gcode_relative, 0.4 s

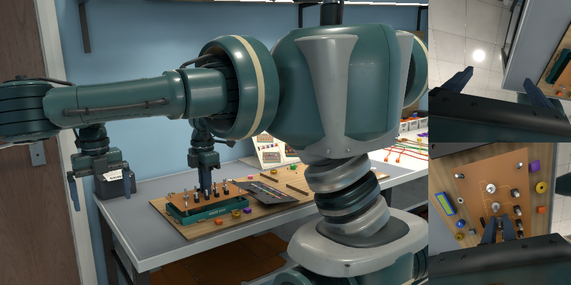R 392 111 69, -1 1 -100, -100 0 1, 15. L 360 407 123, 0 -1 -100, 0 -100 1, 110. Base. Camera -488 539 448, 86 -45 -24, -48 -88 -6

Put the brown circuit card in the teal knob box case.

T1 G91 G1 X0.0 Y-0.1 Z-5.9 A0.0 B0.0 C0.0 S0.0
